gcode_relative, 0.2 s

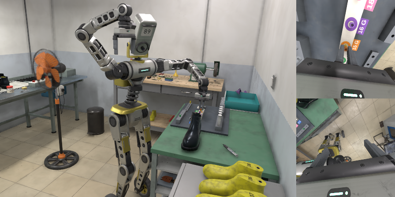R 251 -316 516, 0 0 -100, 0 -100 0, 110. L 372 380 63, 0 0 -100, -93 -36 0, 11. Base. Camera 1168 -1156 624, -63 72 -28, 74 67 4

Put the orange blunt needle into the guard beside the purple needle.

T2 G91 G1 X0.0 Y-0.1 Z0.4 A0.0 B0.0 C0.0 S26.2
